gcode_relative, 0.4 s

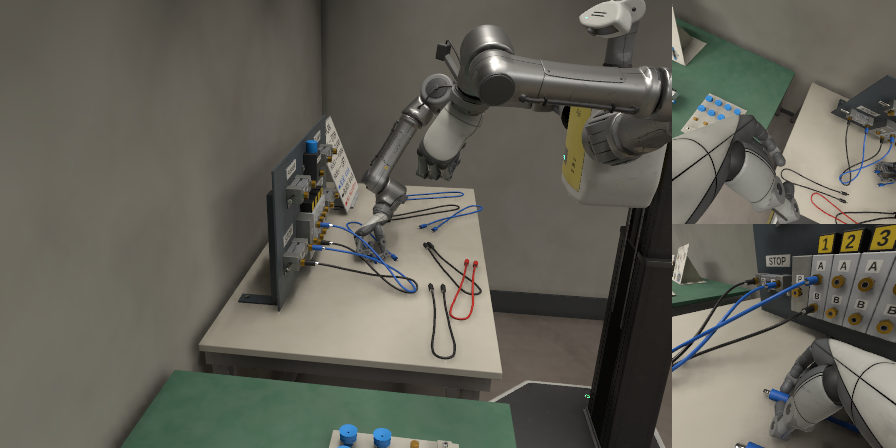R 632 -32 4, -27 49 -83, 88 48 0, 3, tips 17 36 122, 19 64 124, 7 47 80, -11 43 71. L 457 504 463, -12 -74 -66, -59 -48 64, 12, tips 16 -30 122, 18 -71 123, 6 -47 80, -11 -43 71. Base. Camera 471 1555 759, 16 -91 -37, -99 -17 0

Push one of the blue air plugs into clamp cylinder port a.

T1 G91 G1 X0.0 Y0.0 Z0.0 A0.0 B0.0 C0.0 S0.0
T1 M100 (thumb) -0.3 1.6 -0.2
T1 M100 (index) 0.1 -2.2 -0.1
T1 M100 (middle) 0.1 0.1 -4.1
T1 M100 (ring) 0.0 0.0 -3.7
T2 G91 G1 X0.0 Y0.0 Z0.0 A0.0 B0.0 C0.0 S12.5
